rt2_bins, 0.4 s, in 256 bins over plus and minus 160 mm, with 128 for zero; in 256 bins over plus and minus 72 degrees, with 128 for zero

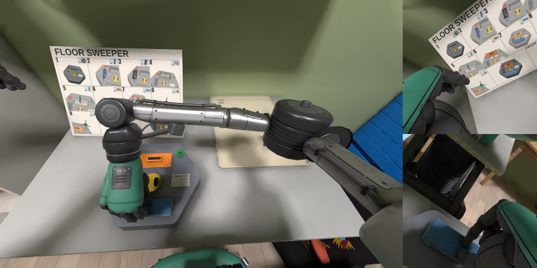R 291 99 72, 1 0 -100, -100 7 -1, 0, tips 16 35 123, 17 56 124, 6 44 74, -10 40 66, -21 39 59. L 419 315 285, 0 0 -100, -100 -1 0, 96, tips 15 12 123, 21 -106 124, 4 -106 125, -13 -107 122, -28 -104 102. Base. Head -7 37. Camera 168 -11 449, 66 -9 -75, -12 -99 2

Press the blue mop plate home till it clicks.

0 128 128 127 128 128 128 255 128 133 126 128 123 126 128 128 125 128 128 125 129 128 125 128 128 128 128 128 128 0 128 128 128 128 128 128 128 128 128 128 128 128 128 128 128 128 128 128 128 128
